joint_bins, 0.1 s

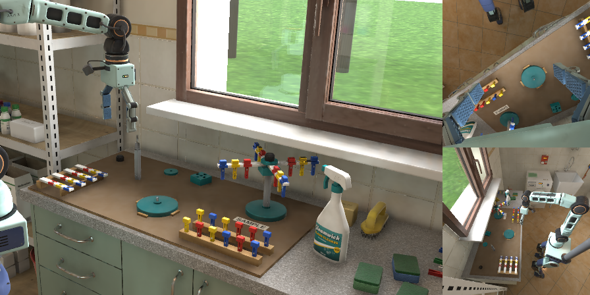R joints -10 -1 -13 103 0 78 -3, 409 -21 1244, 0 0 -100, 0 100 0, 138. Torso joints 431. Base. Camera -264 -1342 1695, 59 74 -33, 79 -61 4

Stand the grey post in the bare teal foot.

128 128 128 128 128 128 128 255 128 138 117 128
